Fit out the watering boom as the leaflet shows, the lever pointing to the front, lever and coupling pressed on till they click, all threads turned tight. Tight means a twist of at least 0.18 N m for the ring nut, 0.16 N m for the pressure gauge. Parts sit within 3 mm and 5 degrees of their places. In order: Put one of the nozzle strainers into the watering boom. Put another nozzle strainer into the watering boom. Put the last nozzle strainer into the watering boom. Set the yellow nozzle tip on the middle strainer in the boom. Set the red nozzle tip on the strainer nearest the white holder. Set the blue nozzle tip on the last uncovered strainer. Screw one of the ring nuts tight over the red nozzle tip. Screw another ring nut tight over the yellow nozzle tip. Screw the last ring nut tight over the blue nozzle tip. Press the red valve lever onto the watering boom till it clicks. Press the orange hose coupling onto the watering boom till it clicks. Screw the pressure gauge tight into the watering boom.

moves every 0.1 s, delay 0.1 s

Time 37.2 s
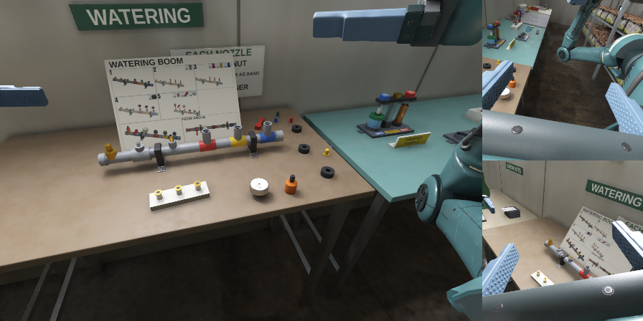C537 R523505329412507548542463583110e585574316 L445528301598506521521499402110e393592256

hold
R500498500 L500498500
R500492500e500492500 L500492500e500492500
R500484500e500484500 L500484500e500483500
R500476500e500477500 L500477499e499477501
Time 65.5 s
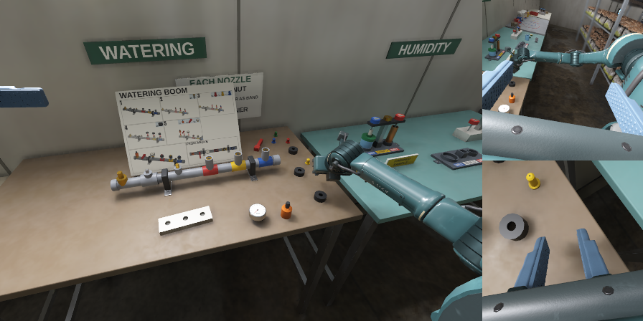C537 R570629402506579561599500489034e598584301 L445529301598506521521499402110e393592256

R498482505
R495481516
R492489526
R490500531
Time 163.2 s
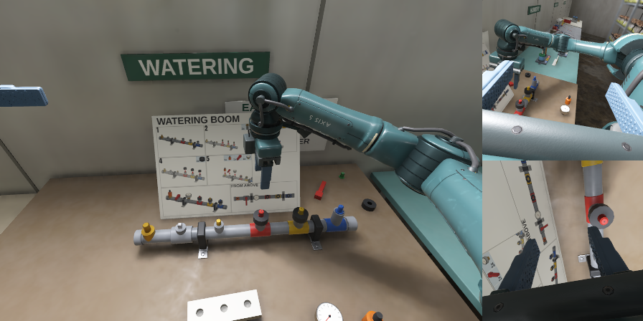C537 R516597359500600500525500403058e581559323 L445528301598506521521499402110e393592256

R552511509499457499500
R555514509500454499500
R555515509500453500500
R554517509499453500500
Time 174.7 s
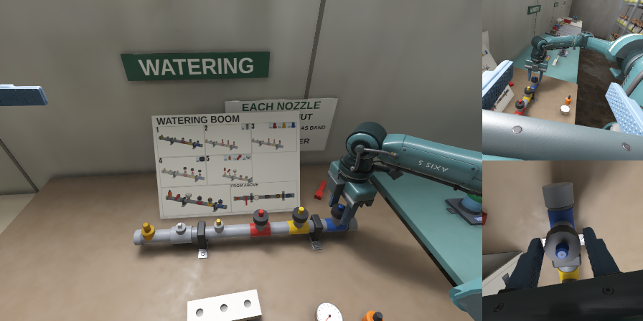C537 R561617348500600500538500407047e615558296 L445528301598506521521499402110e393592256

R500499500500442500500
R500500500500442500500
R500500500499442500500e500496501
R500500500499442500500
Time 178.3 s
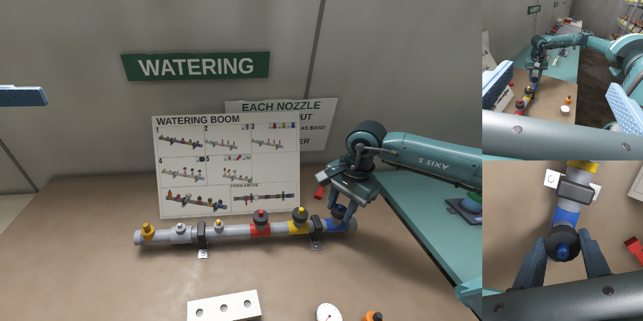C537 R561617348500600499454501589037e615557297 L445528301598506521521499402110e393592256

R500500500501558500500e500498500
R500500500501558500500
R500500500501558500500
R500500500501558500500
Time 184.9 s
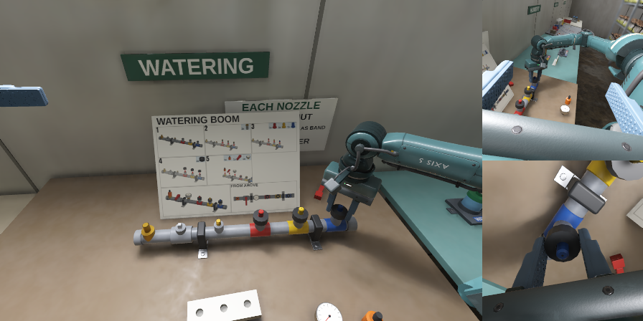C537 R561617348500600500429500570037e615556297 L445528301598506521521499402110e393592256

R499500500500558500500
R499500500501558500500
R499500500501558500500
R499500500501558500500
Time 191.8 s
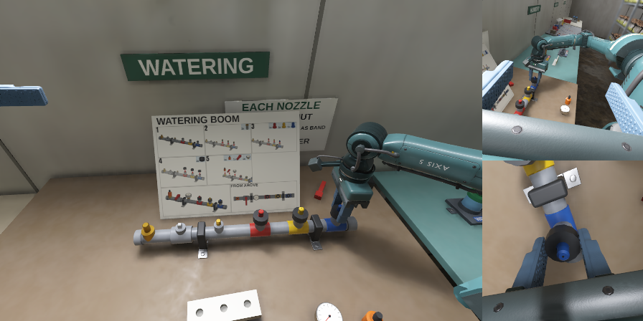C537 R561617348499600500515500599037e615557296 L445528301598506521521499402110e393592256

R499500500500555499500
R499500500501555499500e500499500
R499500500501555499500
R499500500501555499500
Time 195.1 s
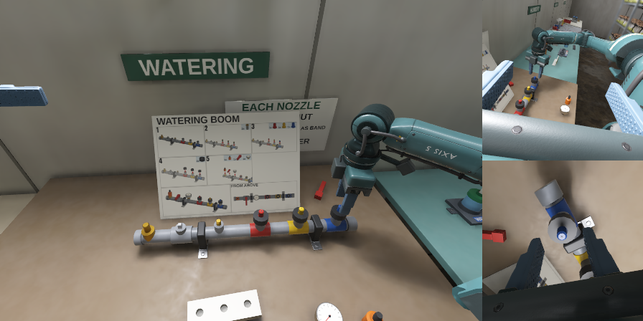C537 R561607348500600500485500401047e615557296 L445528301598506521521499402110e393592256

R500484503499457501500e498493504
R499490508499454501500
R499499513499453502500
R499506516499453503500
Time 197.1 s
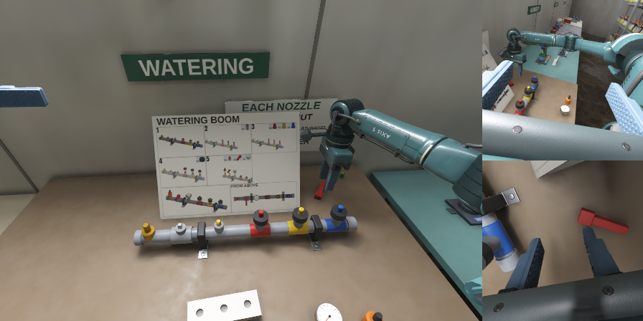C537 R561619378494599488484511598047e593563316 L445529301598506521521499402110e393592256

R501514513502454506500
R501514511502458506500
R500513508501463506500
R500511505501470505500
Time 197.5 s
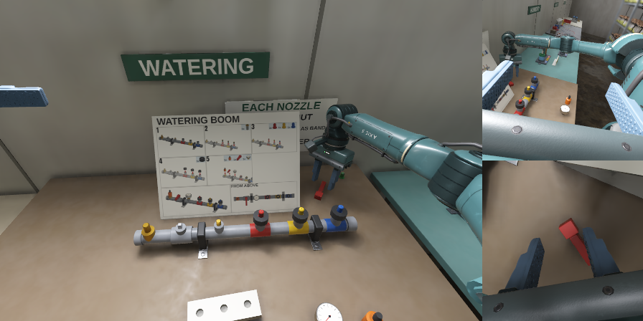C537 R562624382493599487433505574047e588564318 L445529301598506521521499402110e393592256

R500508502501477503500
R500505501501487502500
R500502500
R500500500500499500500
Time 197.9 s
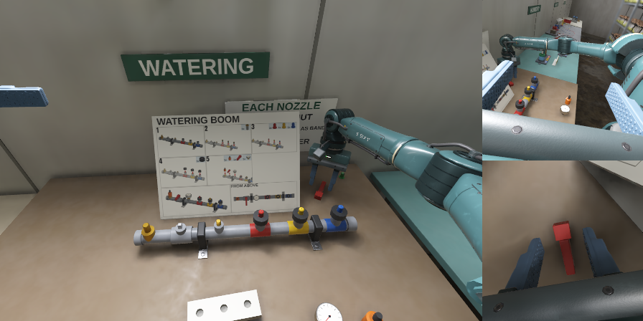C537 R561628384492599486412500548047e584565320 L445529301598506521521499402110e393592256

hold
R500500500
R500501500500501500497
R500507498500502500500
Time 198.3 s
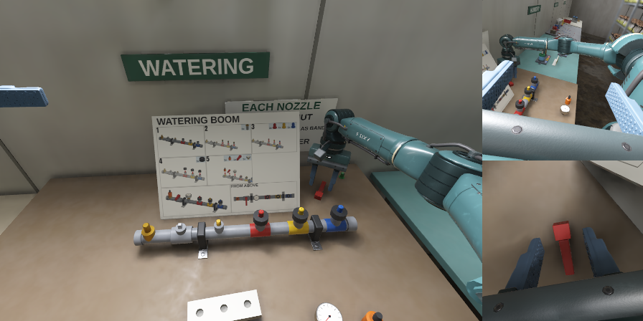C537 R561628384493599486412500547047e584565320 L445529301598506521521499402110e393592256

R500513497500503500500
R500517497500503500500
R500517498501503500500
R500516498
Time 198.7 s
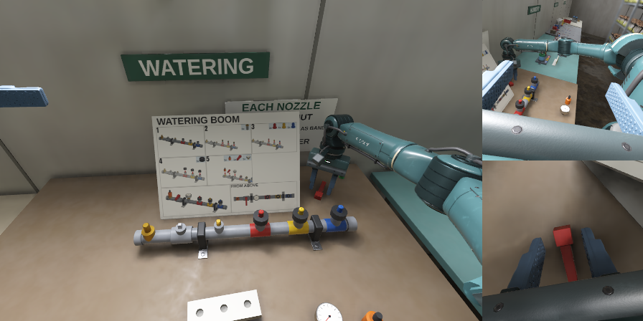C537 R561633383492599486414500551044e584568319 L445529301598506521521499402110e393592256

R500514499
R500508500
hold
R500500500
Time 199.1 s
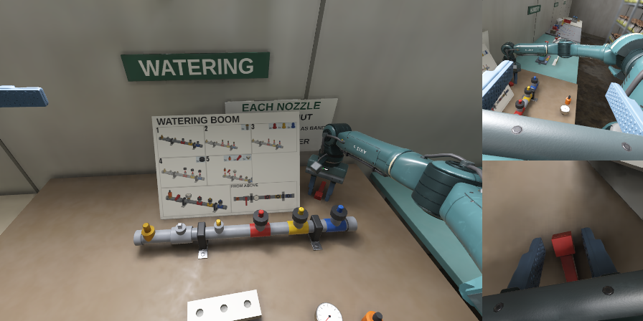C537 R561638383492599487414500552044e584569318 L445529301598506521521499402110e393592256

hold
R500500500500500500460
R500500500500500500460
R500500500500500500460
hold
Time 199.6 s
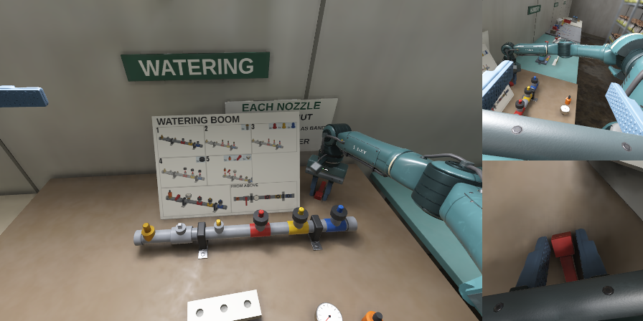C537 R561638383492599487414500552023e584569319 L445529301598506521521499402110e393592256

hold
hold
R501498500500501500500
R503490497500504499500
R504479492500509498500
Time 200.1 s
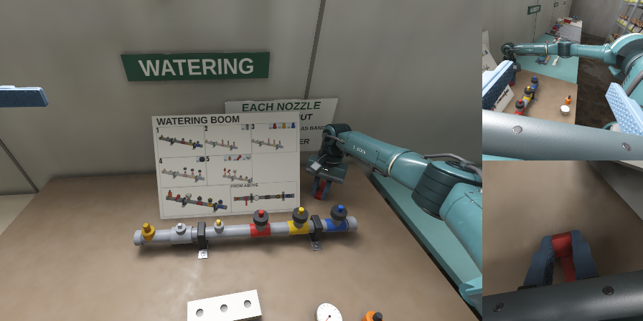C537 R562638382492599487415500553021e585569318 L445529301598506521521499402110e393592256

R500469485501517498500
R493463478501523497500
R482461475501527497500
R471463475501529497500
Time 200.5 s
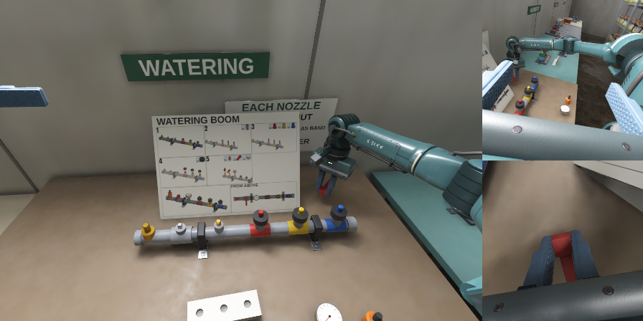C537 R561626377493599490428502570021e595565314 L445529301598506521521499402110e393592256

R463467477501530497500
R458471478501531498500
R455475480501531499500
R453477480501530499500
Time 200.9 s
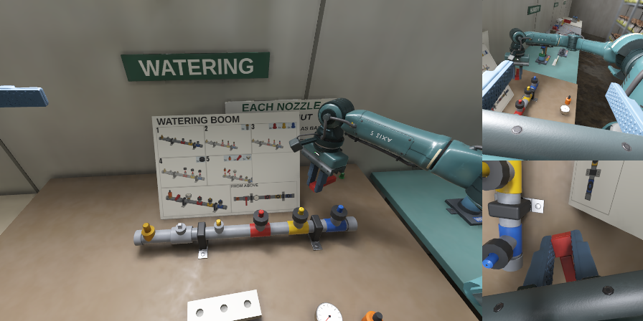C537 R547612367494600495464503593021e598562312 L445529301598506521521499402110e393592256

R452480480501530499500e483495513
R451482480502531499500e480496514
R451485480502531499500
R451489480502530500500
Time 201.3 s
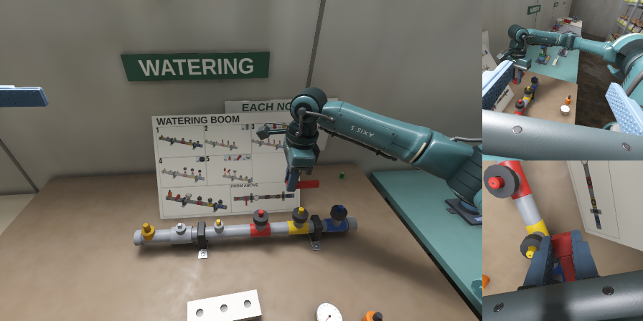C537 R527603358494600499507501600021e592560317 L445528301598506521521500402110e393592256

R450493479502530500500
R449496479502530500500
R449500479502530501500
R449503479502531502500
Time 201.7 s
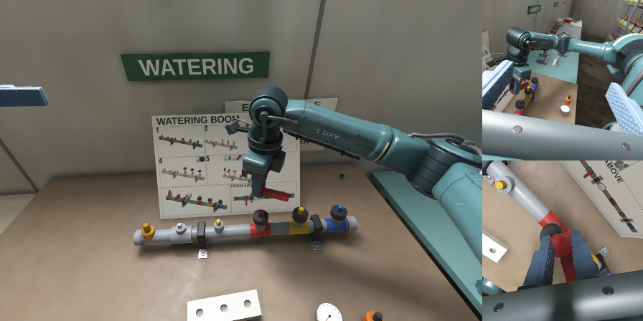C537 R507600349496600504548498588021e578561323 L445528301598506521521499402110e393592256

R450507479503531502500
R450510479503530502500
R450513479503530503500e455500504
R452514481503530503500e456499501
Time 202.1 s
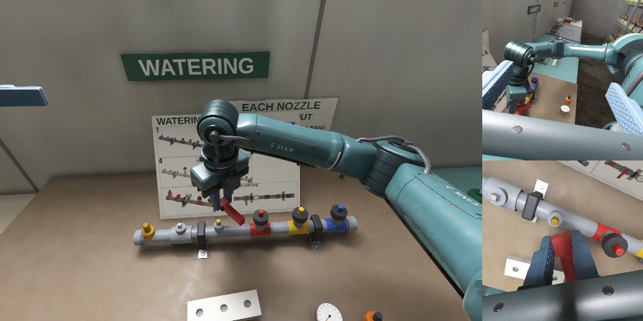C537 R485602340497600509581497559021e559565326 L445528301598506521521499402110e393592256

R457514484503528503500
R462517486502524503500
R472518492502520503500
R481517496502515503500
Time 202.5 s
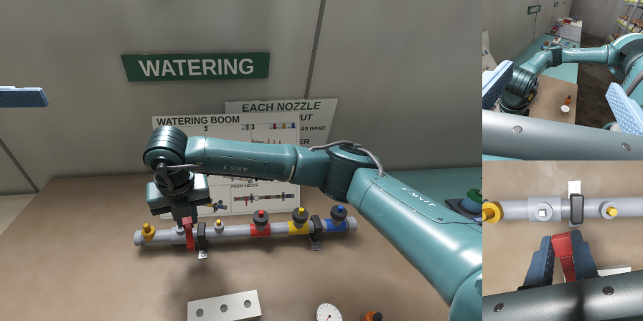C537 R465610333498599514598499520021e539568325 L445529301598506521521499402110e393592256

R491511499501509502500
R497505500
hold
hold
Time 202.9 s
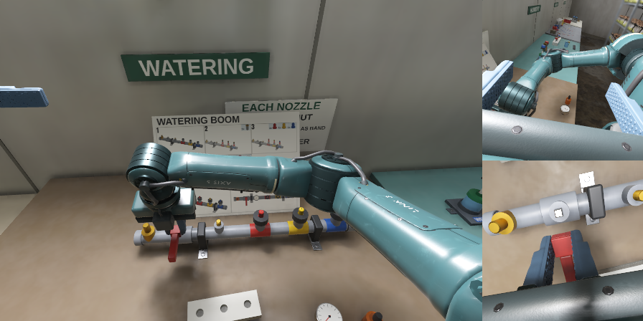C537 R462614332498599516600501508021e537570324 L445529301598506521521499402110e393592256

R500500505
R500500511
R499500515
R499501516
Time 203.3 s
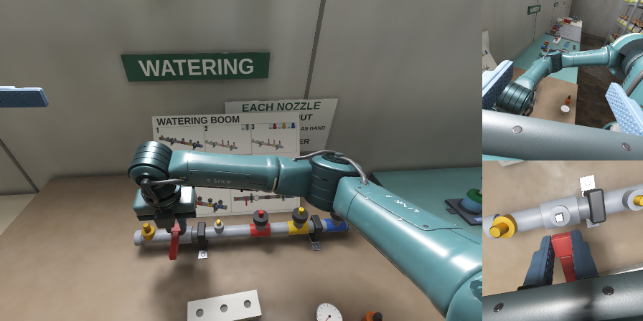C537 R462614334498599516600501509021e537569324 L445529301598506521521499402110e393592256

R499502514
R500503510
R500504505
R500505501
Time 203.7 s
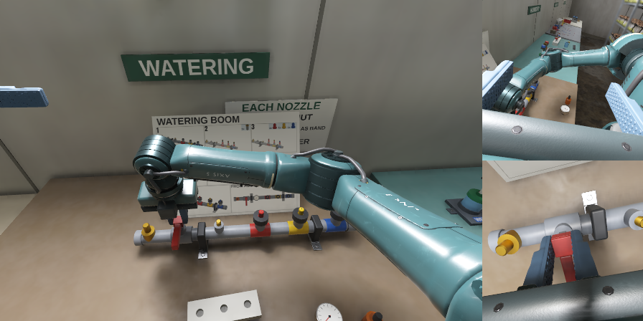C537 R461615340498599516600501509021e537569324 L445529301598506521521499402110e393592256

R500507500
R500508500
R500509500500501499500
R500509500
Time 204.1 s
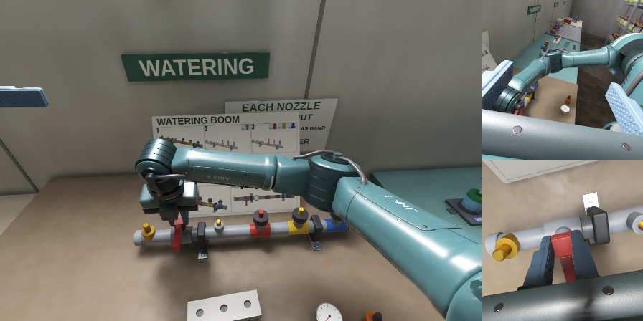C537 R461618341498599516600501509021e536570323 L445529301598506521521499402110e393592256

R500509500
R500512500
R500516500
R500518501
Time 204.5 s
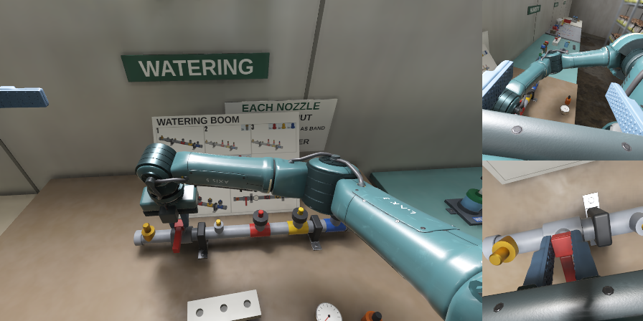C537 R461620341498599516600501508021e536571324 L445529301598506521521500402110e393592256

R501518501
hold
hold
R500513500
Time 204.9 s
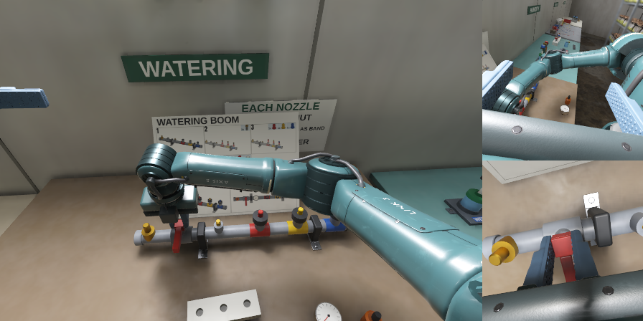C537 R461620341498599516600501508021e536571324 L445529301598506521521500402110e393592256

R500507500
R500502500
R500498500
R500497500
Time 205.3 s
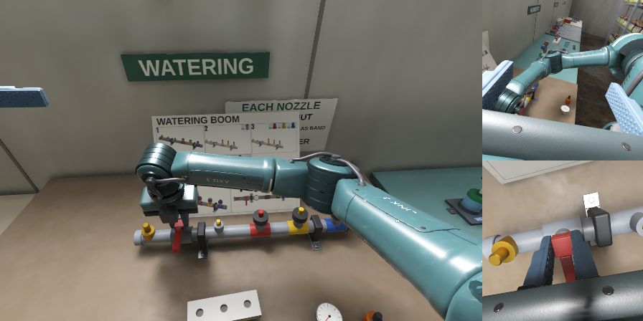C537 R461619341498599516600501508021e536570323 L445529301598506521521499402110e393592256

hold
hold
R500497499500500500517
hold
hold
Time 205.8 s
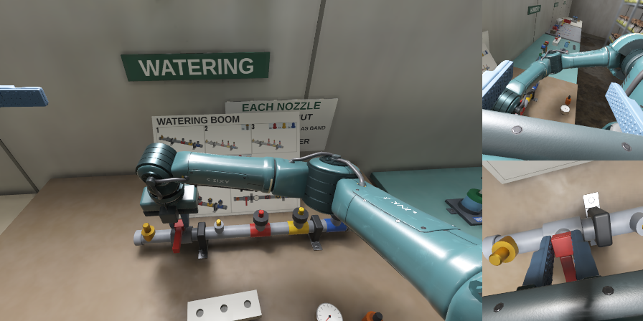C537 R461619340498599516600501508031e537570323 L445529301598506521521499402110e393592256

hold
R500495500
R501485499
R500476499
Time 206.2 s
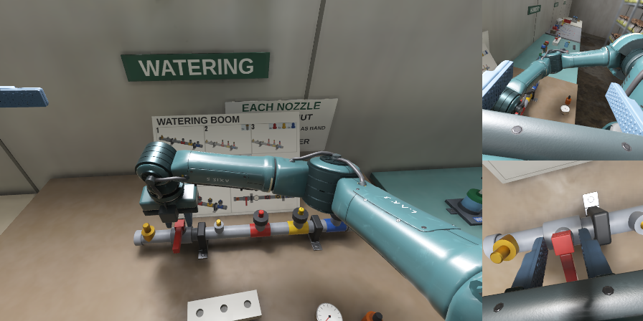C537 R461618340498599516600501508038e536570323 L445529301598506521521499402110e393592256

R500473501
R500479501
R500490501
hold
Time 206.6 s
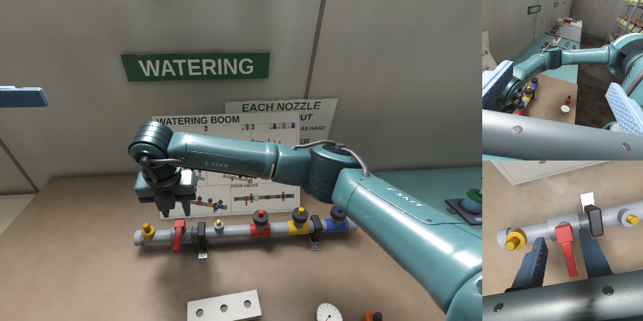C537 R461607340498599516600501508038e536565325 L445529301598506521521499402110e393592256

hold
hold
B499502497
B496507487
B493514473
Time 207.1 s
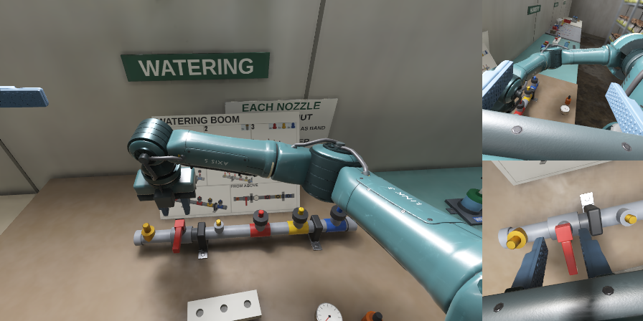C537 R461608340498599516600501508038e536565324 L445529301598506521521499402110e393592256

B490521460
B488528449
B485532441
B484535436
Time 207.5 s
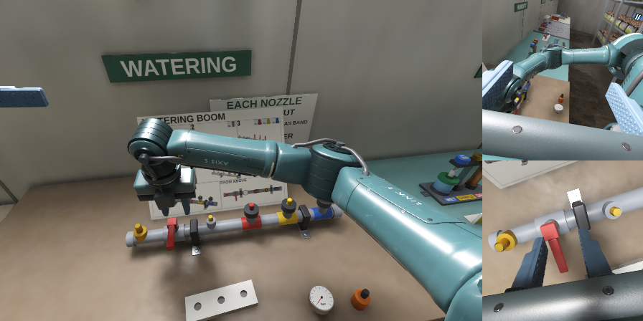C537 R461608340498599516600501508038e537565323 L445529301598506521521499402110e392592257

B484535434
B485534437
B487531443
R500500500 B488526451
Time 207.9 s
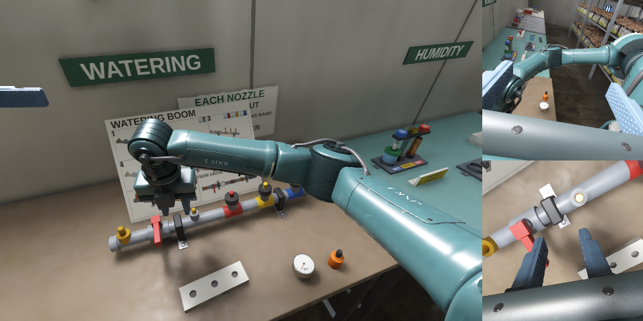C537 R461608341498599516600501508038e536565325 L445529301598506521521500402110e393592256

B491520462
B494513476
B498506490
hold
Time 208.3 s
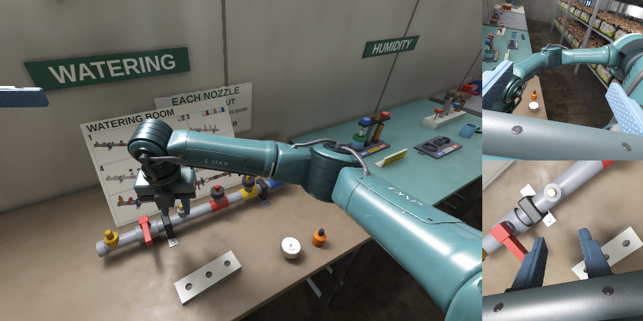C537 R461607340498599516600501508038e536565325 L445529301598506521521500402110e393592256

hold
hold
hold
hold
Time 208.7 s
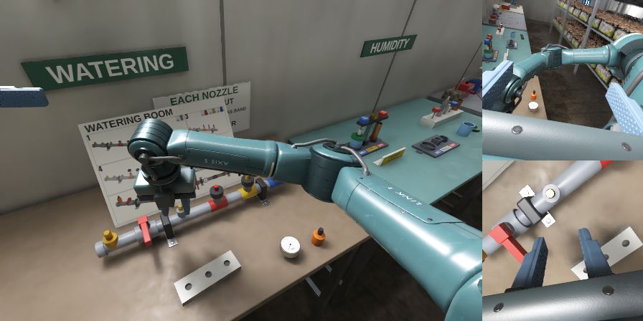C537 R461607340498599516600501508038e536565325 L445529301598506521521499402110e393592256

hold
R505491502501499500514
R513483505503498500500
R527485512504497501500
R539494516505496501500
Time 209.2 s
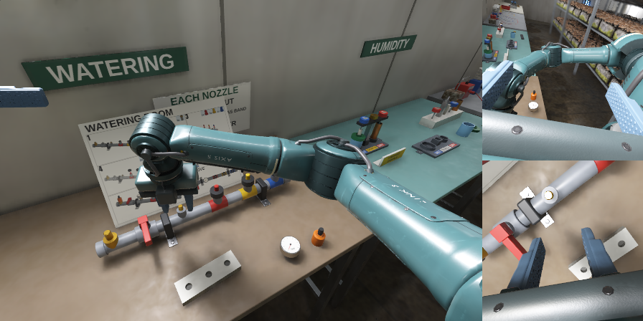C537 R465603342497598519599501510052e542563326 L445529301598506521521499402110e393592256

R546502519505495501500
R548508518506495500500
R549511514506495501500
R550511509506495501500
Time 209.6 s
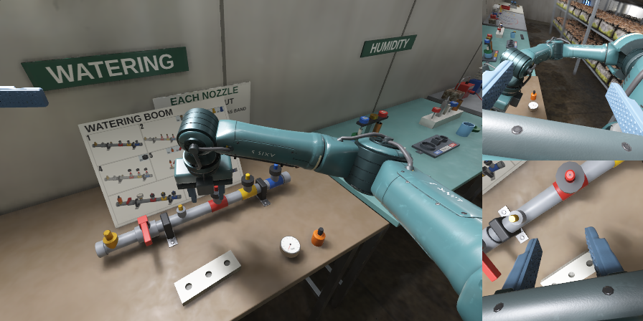C537 R481604349495597525599501516052e558563327 L445529301598506521521499402110e393592256

R551511503505495501500
R550510498505495501500
R550510493505495501500
R549509490506496501500
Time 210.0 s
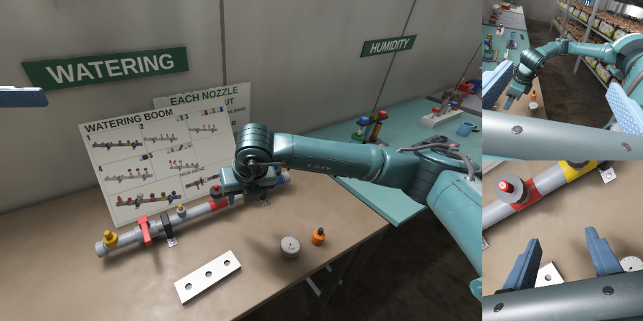C537 R505609350490594534597501524052e587565318 L445529301598506521521499402110e393592256

R549509487506496501500
R548508484505495501500
R547508482505495502500
R547508481506495502500
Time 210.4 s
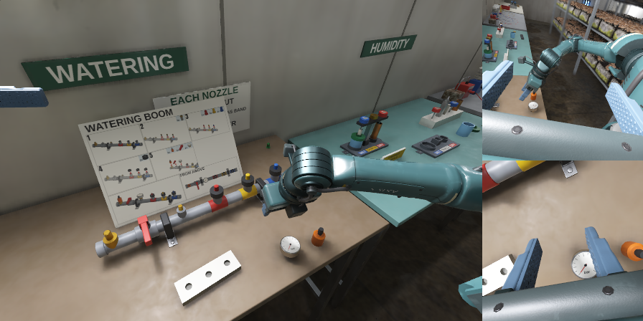C537 R526612345486590541595501531052e609561302 L445529301598506521521499402110e393592256

R547509480506495502500
R546510481505496502500
R542511484504496501500
R536512487504496501500
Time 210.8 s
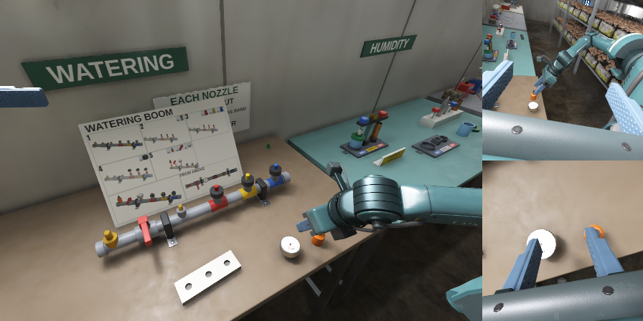C537 R543616338481586547593501537052e622553286 L445529301598506521521499402110e393592256

R526515492503497501500
R516516497503498501500
R508511500
hold
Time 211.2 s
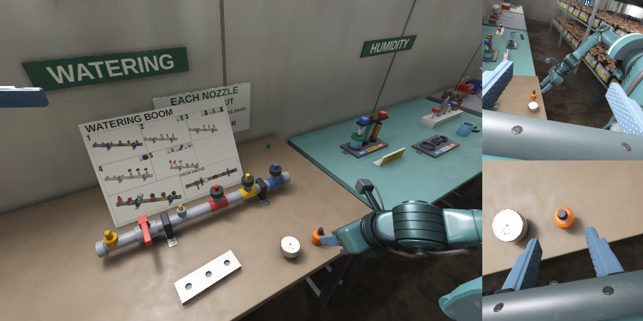C537 R555622334477583551591500541052e627545274 L445529301598506521521499402110e393592256

hold
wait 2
R500500501
R500500502
hold
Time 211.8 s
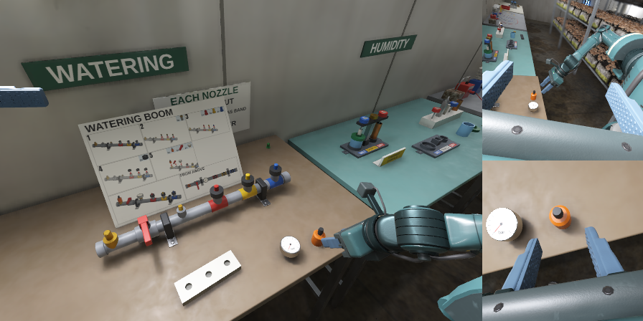C537 R555623334478583551591499541052e627545274 L445529301598506521521499402110e393592256

hold
hold
R495508507500500501500
R490517514
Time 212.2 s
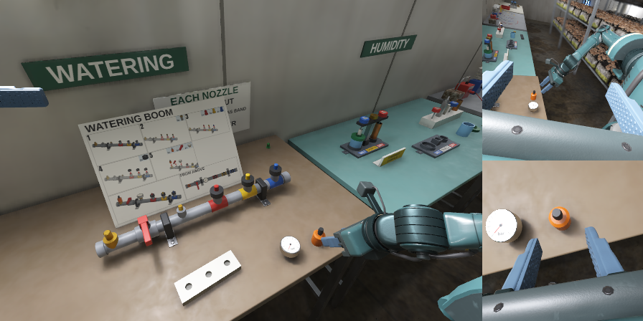C537 R555623335477583551591500541052e627545274 L445529301598506521521500402110e393592256

R490525518
R492527518500501500500
R493525515
R495519511
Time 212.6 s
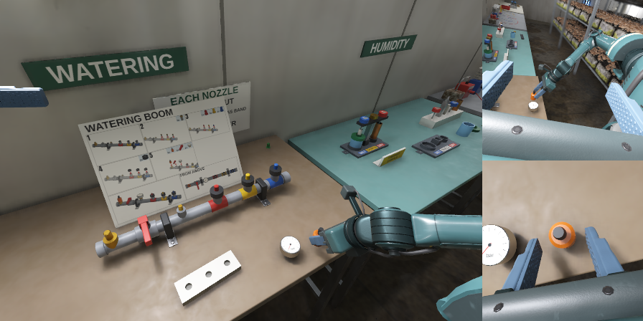C537 R551633342477583551591501540052e624553282 L445529301598506521521499402110e393592256

R498510506
R499504502
hold
hold
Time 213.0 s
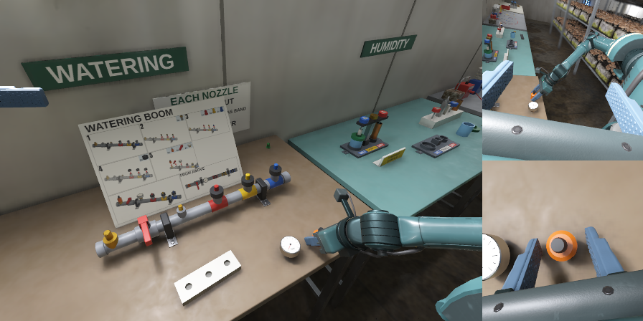C537 R550637345477583551592500540052e621557285 L445529301598506521521500402110e393592256

hold
hold
R501499499
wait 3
R500500500500500500460
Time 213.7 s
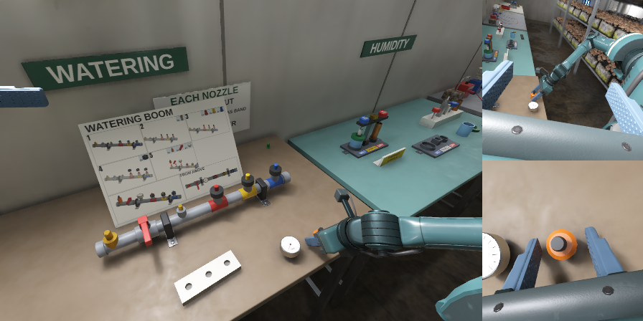C537 R550637344477583551592500540052e622557285 L445529301598506521521499402110e393592256

R500500500500500500460
R500500500500500500460
R500500500500500500462
hold
